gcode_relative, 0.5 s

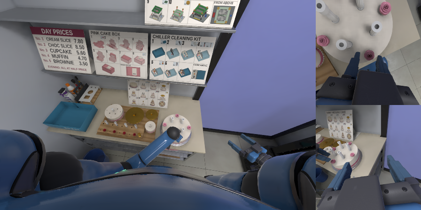R 331 -464 291, 81 42 -40, 46 -89 0, 94. L 382 -118 146, 26 -22 -94, -65 -76 0, 43. Base. Camera 102 4 940, 58 4 -82, 7 -100 0

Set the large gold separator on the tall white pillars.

T2 G91 G1 X54.4 Y92.9 Z9.1 A1.5 B2.6 C8.9 S36.2
